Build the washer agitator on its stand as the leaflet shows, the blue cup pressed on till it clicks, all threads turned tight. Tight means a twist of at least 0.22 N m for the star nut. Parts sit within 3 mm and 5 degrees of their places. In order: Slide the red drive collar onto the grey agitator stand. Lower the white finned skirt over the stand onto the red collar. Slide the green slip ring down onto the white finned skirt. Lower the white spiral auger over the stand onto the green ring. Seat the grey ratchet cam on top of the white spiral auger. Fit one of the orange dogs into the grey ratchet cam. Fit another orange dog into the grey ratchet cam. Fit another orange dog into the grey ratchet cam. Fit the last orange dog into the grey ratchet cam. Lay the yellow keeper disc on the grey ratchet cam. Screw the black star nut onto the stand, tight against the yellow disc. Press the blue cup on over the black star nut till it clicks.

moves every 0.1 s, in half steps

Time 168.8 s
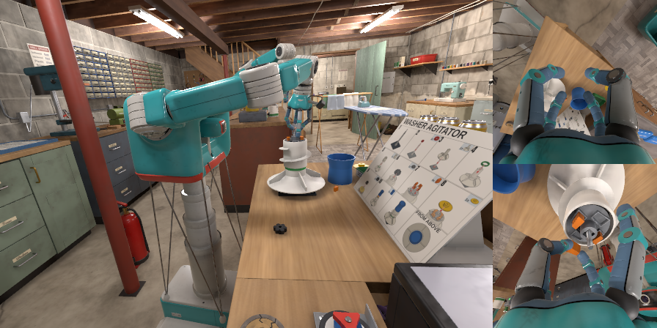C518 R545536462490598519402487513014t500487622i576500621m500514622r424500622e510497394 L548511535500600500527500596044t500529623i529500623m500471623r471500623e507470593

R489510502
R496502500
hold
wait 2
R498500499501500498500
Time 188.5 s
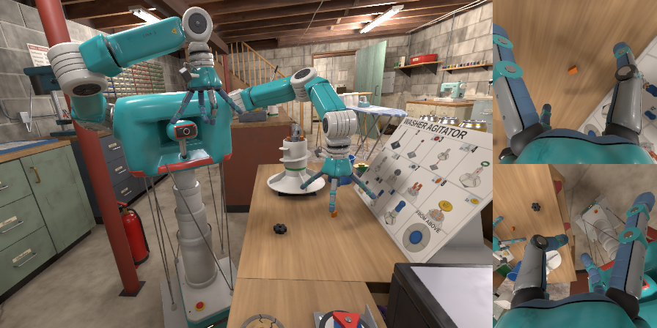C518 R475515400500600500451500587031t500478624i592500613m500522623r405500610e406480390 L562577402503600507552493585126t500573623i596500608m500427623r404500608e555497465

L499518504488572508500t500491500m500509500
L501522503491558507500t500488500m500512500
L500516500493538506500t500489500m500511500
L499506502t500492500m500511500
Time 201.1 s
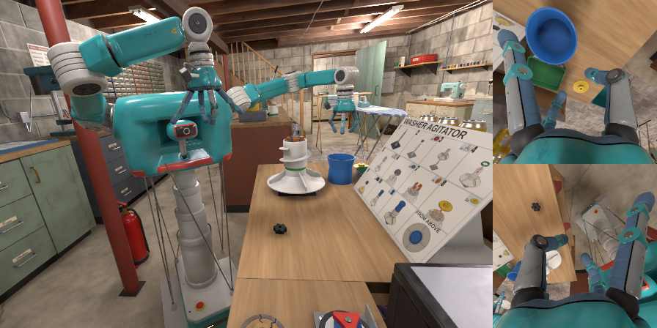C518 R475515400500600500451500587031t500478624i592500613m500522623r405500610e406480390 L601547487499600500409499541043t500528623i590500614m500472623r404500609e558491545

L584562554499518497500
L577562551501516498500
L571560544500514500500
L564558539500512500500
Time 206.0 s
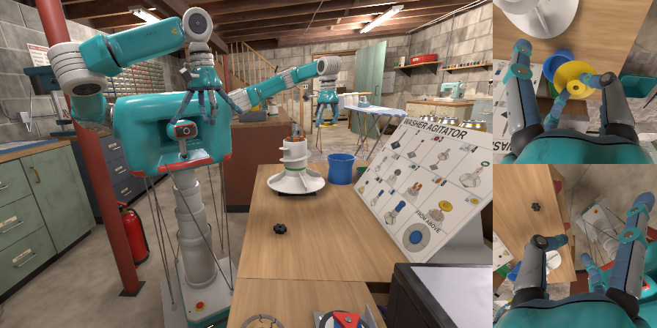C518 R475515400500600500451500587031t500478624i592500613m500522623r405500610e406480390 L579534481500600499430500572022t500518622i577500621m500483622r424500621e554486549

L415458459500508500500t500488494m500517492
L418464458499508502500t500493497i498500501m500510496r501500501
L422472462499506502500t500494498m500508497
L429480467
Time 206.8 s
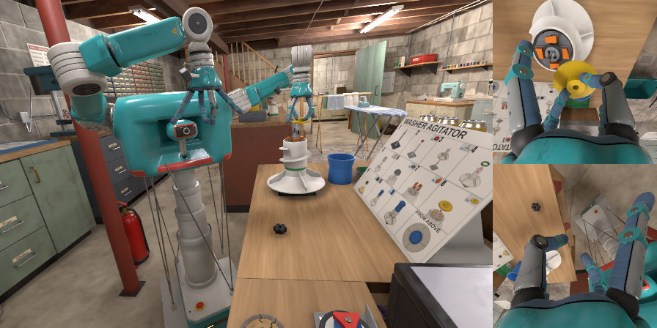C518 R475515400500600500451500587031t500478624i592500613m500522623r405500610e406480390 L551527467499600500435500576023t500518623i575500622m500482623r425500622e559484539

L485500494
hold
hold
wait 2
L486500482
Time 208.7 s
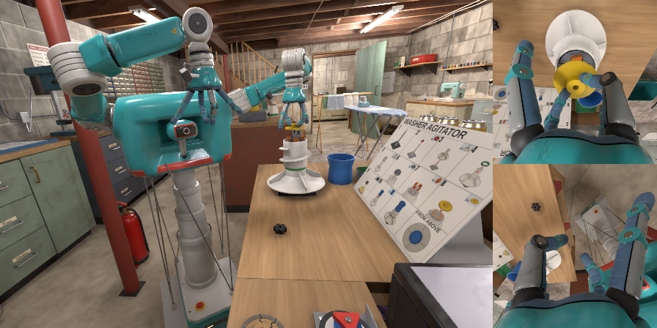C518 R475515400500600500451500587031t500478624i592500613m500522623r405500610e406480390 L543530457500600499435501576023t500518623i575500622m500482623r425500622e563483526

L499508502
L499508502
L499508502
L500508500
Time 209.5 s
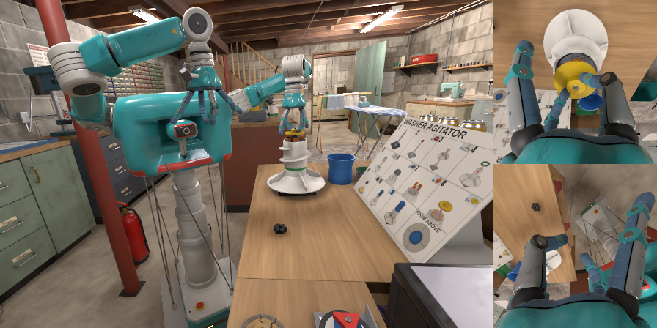C518 R475515400500600500451500587031t500478624i592500613m500522623r405500610e406480390 L543535457500600499435501576023t500518623i575500622m500482622r425500622e563484526

L500508500
L499508502
L499508502
L497508501
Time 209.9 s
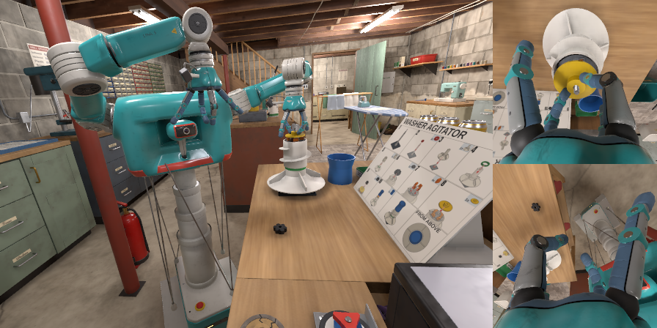C518 R475515400500600500451500587031t500478624i592500613m500522623r405500610e406480390 L543537457500600499435501576023t500518623i575500622m500482622r425500622e563484527

L497506501
hold
L500500500t500492497m500511495r499500500
Lt500491496m500513493
Lt500489495m500515492
Lt500494498m500508497
L499498502t500500499m500500501r501500500
Lt500502500m500498501
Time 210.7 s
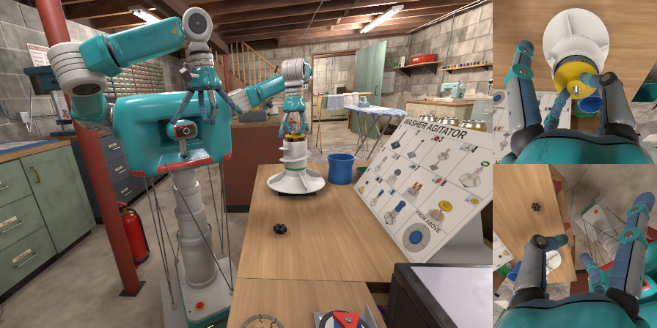C518 R475515400500600500451500587031t500478624i592500613m500522623r405500610e406480390 L543538457500600499435501576023t500518623i575500622m500482622r425500622e563484526

Lt500503500m500497500
Lt500504500m500496499
Lt500507500i506500497m500492500r494500497
Lt500508501i512500494r487500493
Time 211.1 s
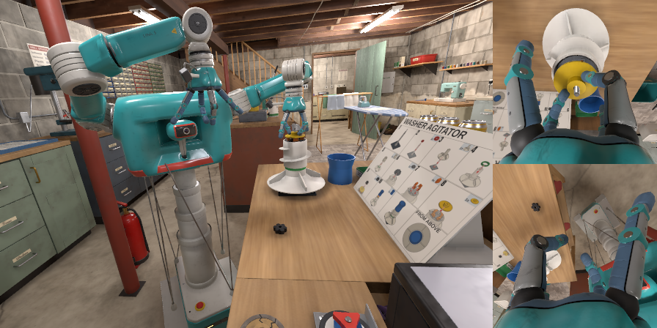C518 R475515400500600500451500587031t500478624i592500613m500522623r405500610e406480390 L543538457500600499435501576032t500523622i576500622m500478622r425500622e563484526

Lt500507501i516500490m500494501r484500490
R496496499 L499494502t500507501i514500490m500494501r487500492
R480494490e478490491 L500478500t500506501m500495501r490500493
R459492478500502500500e456482481 L499462497t500503500i506500495r493500495e496488499
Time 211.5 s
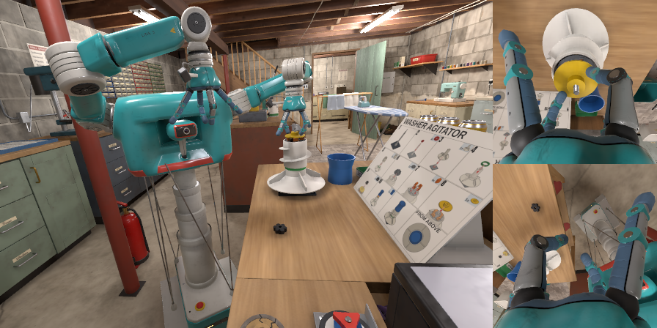C518 R473515399500600500451500587031t500478624i592500613m500522623r405500610e404480389 L543536457500600499435501576047t500531623i590500614m500471623r408500612e563484526

R436490461500506500500e434486471 L495458492t500499500m500499500
R417486449500510500500e417492464 L492462482r498500498
R404486442500512500500e407498464 L487472472500498500500i505500495
R401486439500512500500e398484476 L485480460i503500497r498500498
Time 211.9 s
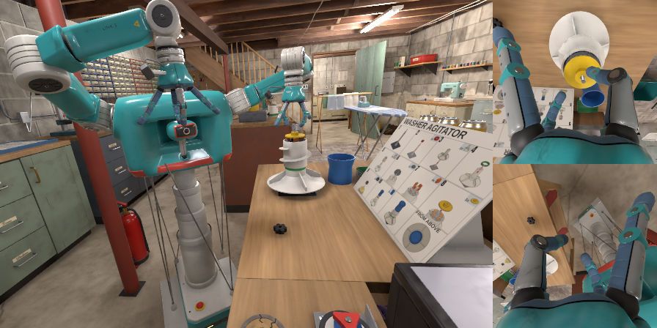C518 R457513388501600500457501590031t500478624i592500613m500522623r405500610e387477382 L541529453500600499434501575047t500531623i593500611m500470623r406500610e563482522

R411488447500510500500e409482487 L481490450i503500497
R428488458499508502500 L478498440i502500498
R449494470 L475508431500498500500i502500498
R467496479 L474516422
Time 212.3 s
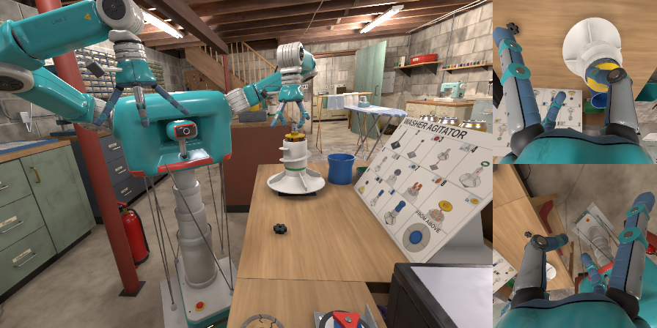C518 R441511379500600500462500593031t500478624i592500613m500522623r405500610e371476380 L537529440500600499434501575047t500530623i592500612m500470623r406500610e564480507

R483498489 L472524421499496502500i502500498
R494496500500500500500 L472530423i504500496
R499496504 L470536420500498500500
L469540418500498500500
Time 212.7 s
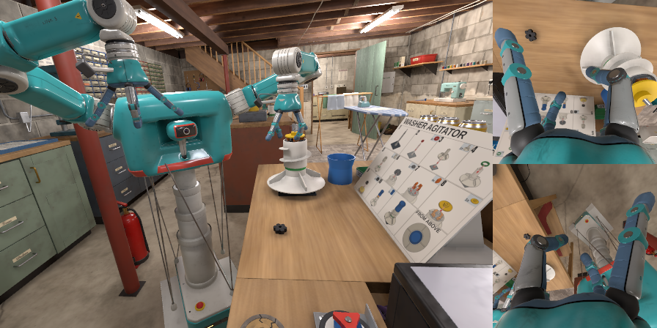C518 R438511378500600500462500593031t500478624i592500613m500522623r405500610e368476380 L531535422500600500432500573047t500530623i592500613m500470623r406500610e561482487

L472546423498496499500e477514421
L474548428498496499500
L476548435
L477552438499498502500
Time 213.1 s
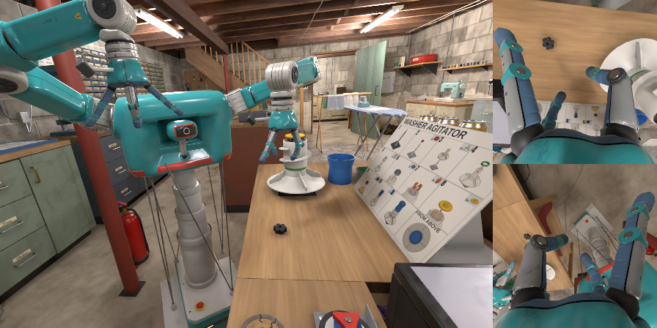C518 R438511378500600500462500593031t500478624i592500613m500522623r405500610e368476380 L525546406500600500430500572047t500530623i592500612m500470623r406500610e556487471

L479556443
L481558450498498499500
L482558457498496499500
L485556460
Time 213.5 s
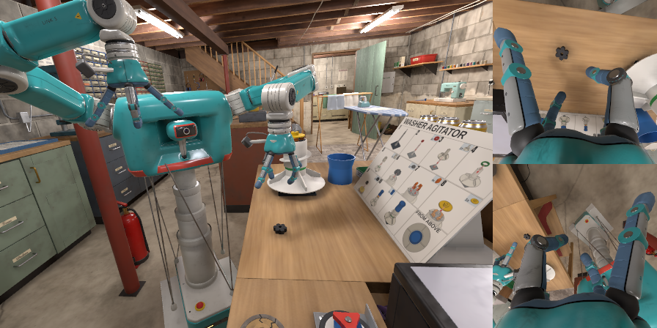C518 R438511378500600500462500593031t500478624i592500613m500522623r405500610e368476380 L521559394500600500429500570047t500530623i592500612m500470623r406500610e550495459

L489558468500498500500
L489558472
L491562479e481532476
L492562486
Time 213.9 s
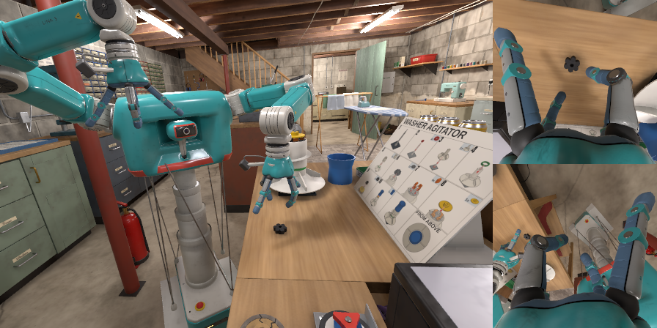C518 R438511378500600500462500593031t500478624i592500613m500522623r405500610e368476380 L519573388500600500428500570047t500530623i592500612m500470623r406500610e546502453

L497550492
L499536497
L498518499
L497504501
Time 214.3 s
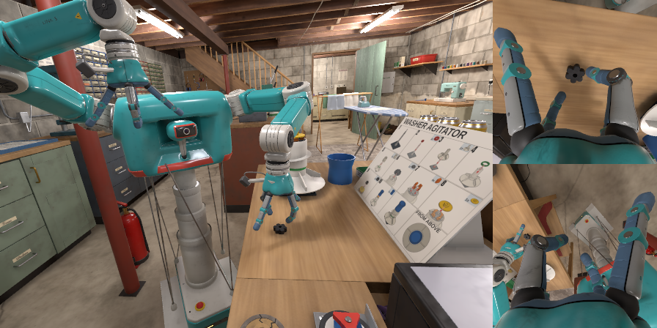C518 R438511378500600500462500593031t500478624i592500613m500522623r405500610e368476380 L518582386500600500428500570047t500530623i592500612m500470623r406500610e544507451

hold
hold
hold
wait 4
L502512501
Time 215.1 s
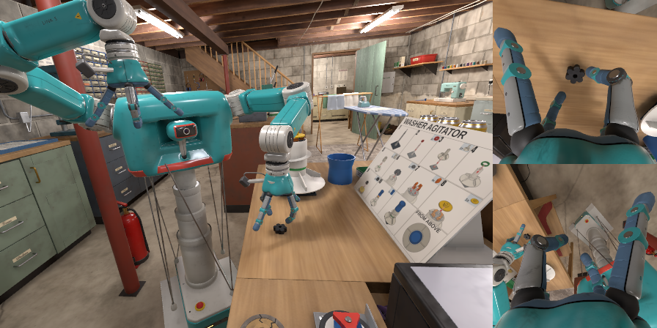C518 R438511378500600500462500593031t500478624i592500613m500522623r405500610e368476380 L518582386500600500428500570047t500530623i592500612m500470623r406500610e544508451

L504528501
L504536501
L502532501t500495500m500504500r498500498
L499526502t500488500m500512500
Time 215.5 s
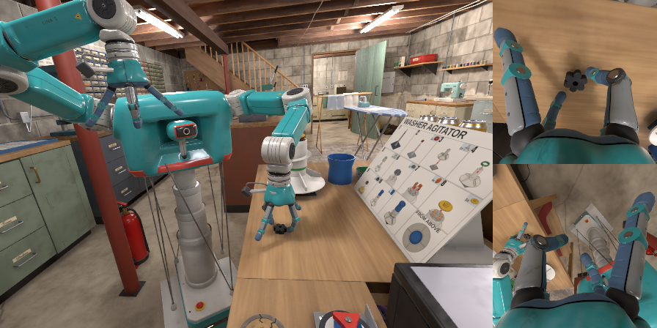C518 R438511378500600500462500593031t500478624i592500613m500522623r405500610e368476380 L519590387500600500428500570043t500528623i592500612m500471623r406500610e544512450

L497516501t500488500m500512500
L499506502t500495498m500508497r499500499
Lt500499500m500501500r498500498
Lt500491496i503500497m500512495r499500499
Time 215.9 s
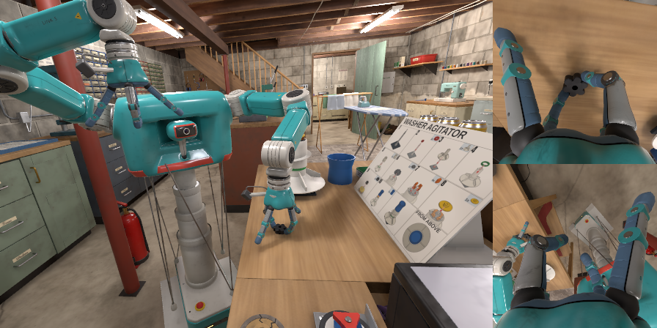C518 R438511378500600500462500593031t500478624i592500613m500522623r405500610e368476380 L519592387500600500428500570029t500521623i592500612m500479623r406500611e543514450

Lt500483493i501500499m500521490r501500501
Lt500479489i498500502m500529483r504500503
Li496500503r505500504
Li496500503r506500504
Li496500503r506500504
L499494502i497500502
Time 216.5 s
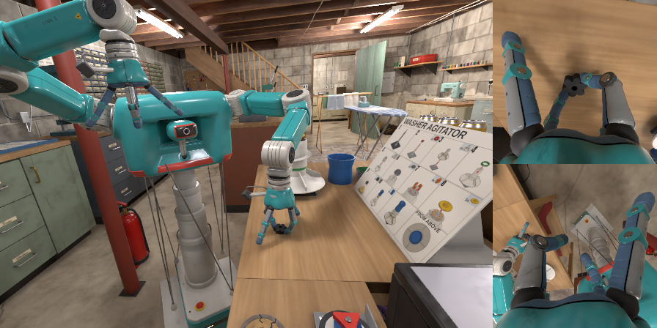C518 R438511378500600500462500593031t500478624i592500613m500522623r405500610e368476380 L519592387500600500428500570025t500518623i587500616m500480623r413500616e543514450

L499474502r506500503
L499450502
L500438506500494500500i498500501r505500503e508460507
L501436513500484500500i498500501r506500503
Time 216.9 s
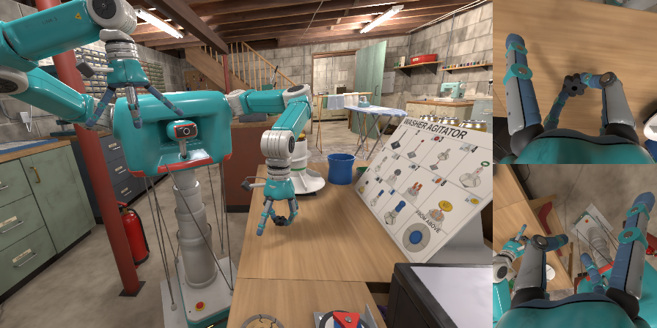C518 R438511378500600500462500593031t500478624i592500613m500522623r405500610e368476380 L519583387500600500427500568025t500518623i584500618m500480623r419500619e545508451

L507432522500476500500i497500502
L508430529500472500500
L512430537500468500500
L513432544500464500500
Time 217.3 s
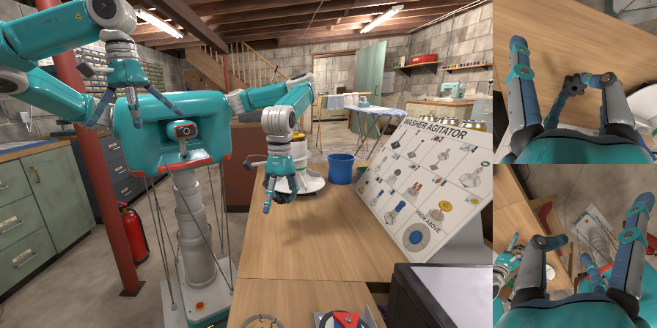C518 R438511378500600500462500593031t500478624i592500613m500522623r405500610e368476380 L521569393500600499415500552025t500518623i582500619m500480623r424500622e550499457

L515430551500460500500i501500499
L518428558502454501500e526448555
L521430568502448501500
L523430575500444500500i498500501
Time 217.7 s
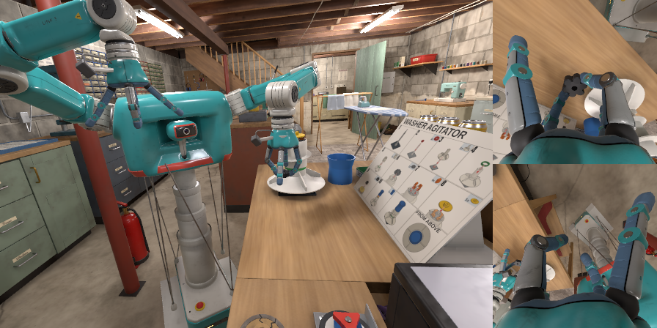C518 R438511377500600500462500593031t500478624i592500613m500522623r405500610e368476380 L525555405500600499402500520025t500518623i582500619m500480623r424500622e556489469

L525432580500442500500
L526434585500438500500
L528434594503434499500i497500501
L532436602503434499500
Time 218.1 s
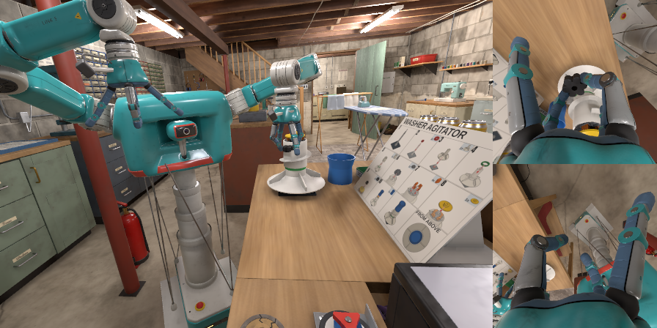C518 R438511377500600500462500593031t500478624i592500613m500522623r405500610e368476380 L531541423500600499403500475025t500518623i580500620m500480623r424500622e561481489

L533440605500438500500
L533446605500444500500i497500501
L531456599502452501500
R497498501 L527464592502462501500
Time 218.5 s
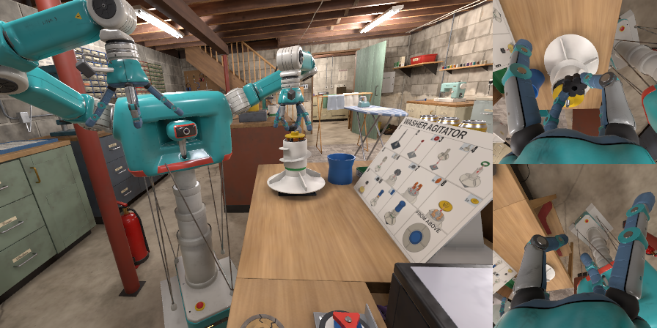C518 R438511378500600500462500593031t500478624i592500613m500522623r405500610e368476380 L538530445500600499422499437025t500518623i577500621m500480623r424500622e563479513

L525476580501476498500
L519486567501488498500
L513498545
L509508527
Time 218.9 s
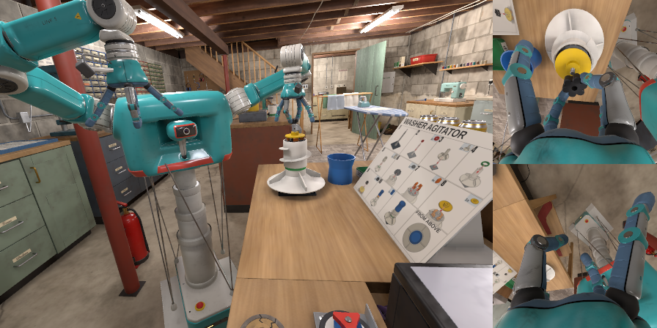C518 R438511378500600500462500593031t500478624i592500613m500522623r405500610e368476380 L542527460500600499430500428025t500518623i576500621m500480623r424500622e561482529

L504508512
hold
hold
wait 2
L500498500
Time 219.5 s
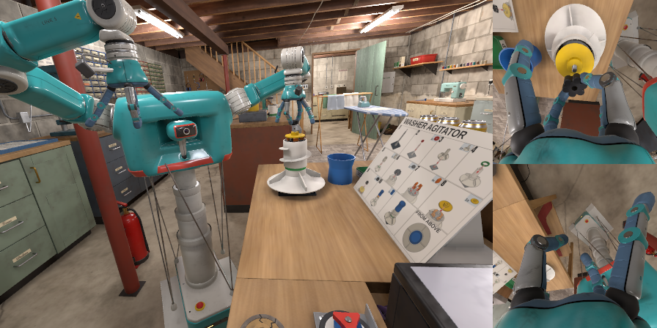C518 R438511378500600500462500593031t500478624i592500613m500522623r405500610e368476380 L543528461500600500430500428025t500518623i576500621m500480623r424500622e561482531

L500498494
L499500491
L498500489
L499500491
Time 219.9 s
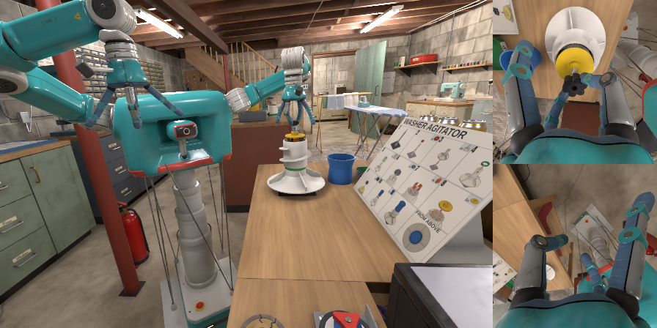C518 R438511378500600500462500593031t500478624i592500613m500522623r405500610e368476380 L543528459500600500430500428025t500518623i576500621m500480623r424500622e561482529

L499500491
L498502493
L498506495
L499508497
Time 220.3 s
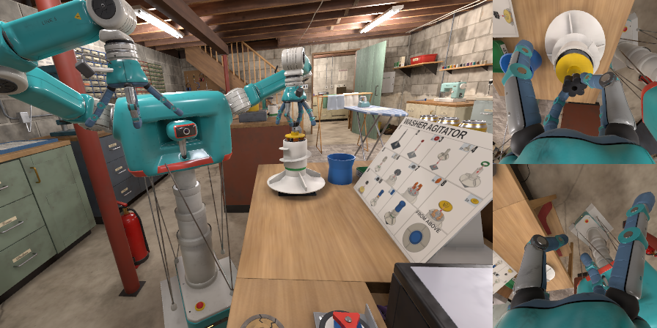C518 R438511378500600500462500593031t500478624i592500613m500522623r405500610e368476380 L543530457500600500430500428025t500518623i576500621m500480623r424500622e562482527

L500508500
L500508500
L499508502
L499498502
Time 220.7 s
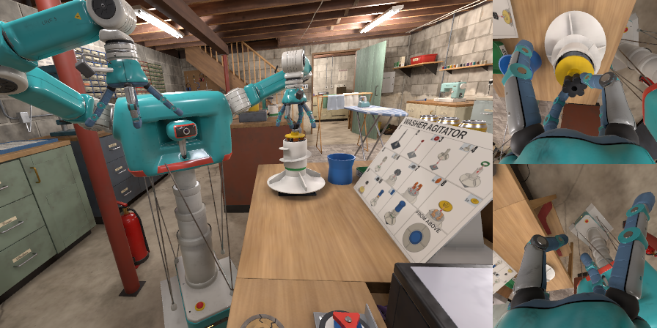C518 R438511378500600500462500593031t500478624i592500613m500522623r405500610e368476380 L543531457501600499430500428024t500518622i576500621m500480622r424500622e562482526

hold
hold
hold
hold
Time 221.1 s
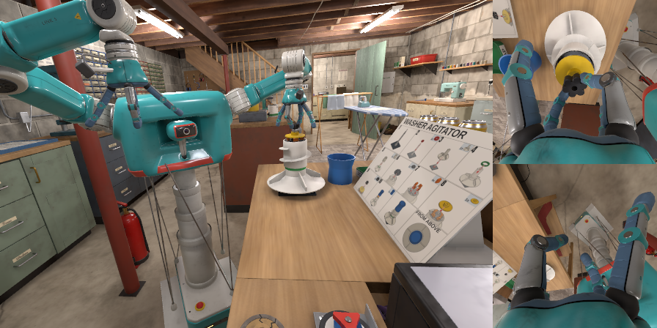C518 R438511378500600500462500593031t500478624i592500613m500522623r405500610e368476380 L543531457501600500430500428025t500518623i576500621m500480622r424500622e562482526

hold
hold
hold
L497502501501500503500
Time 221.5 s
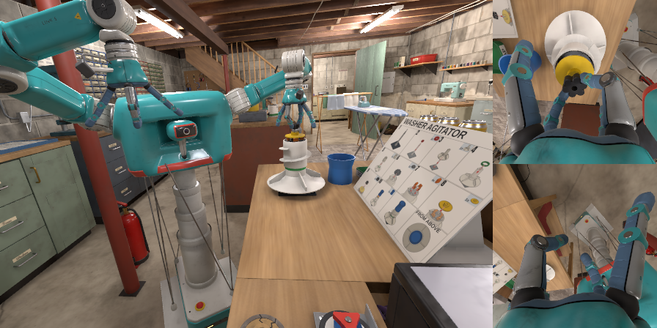C518 R438511378500600500462500593031t500478624i592500613m500522623r405500610e368476380 L543531457501600500430500428025t500518623i576500621m500480622r424500622e562482526

L497506501
L497508501
L500496500
hold
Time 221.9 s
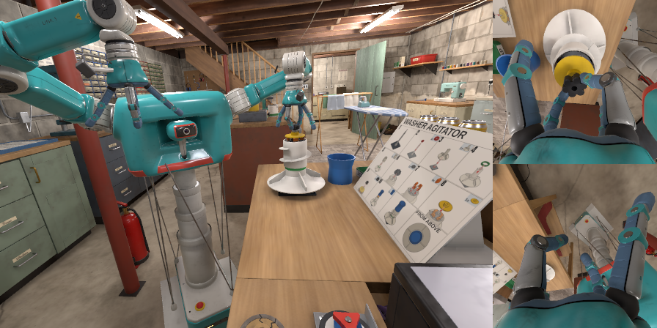C518 R438511378500600500462500593031t500478624i592500613m500522623r405500610e368476380 L543532457499600500430500428025t500518622i576500621m500480622r424500622e562482526

hold
L497498501
hold
hold
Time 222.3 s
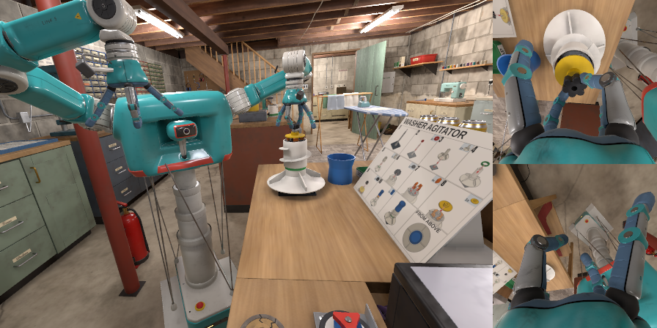C518 R438511378500600500462500593031t500478624i592500613m500522623r405500610e368476380 L543531457499600500430500429025t500518622i576500621m500480622r424500622e562482526

hold
hold
L498500499
hold
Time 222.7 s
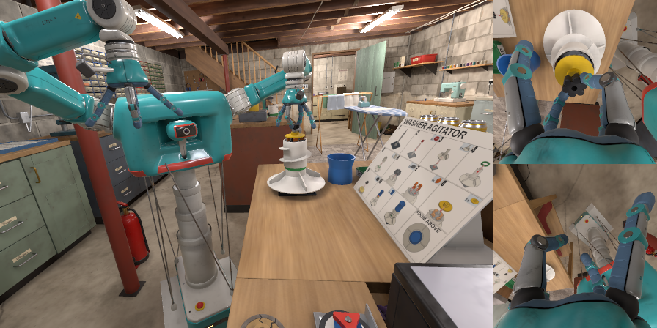C518 R438511378500600500462500593031t500478624i592500613m500522623r405500610e368476380 L543532457499600500430500428025t500518622i576500621m500480622r424500622e562482526

L498502499
hold
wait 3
L498500499
hold
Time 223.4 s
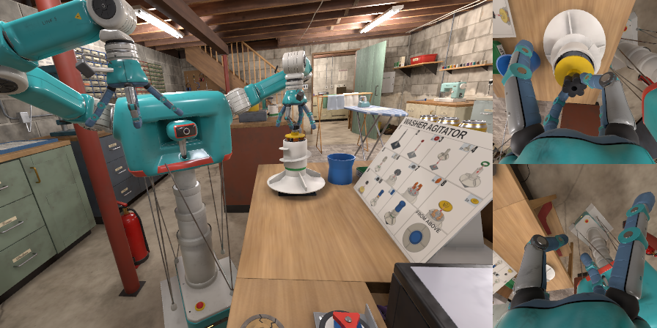C518 R438511378500600500462500593031t500478624i592500613m500522623r405500610e368476380 L543532457499600500430500428025t500518622i576500621m500480622r424500622e562482526

hold
L498500499
hold
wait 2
L498500499
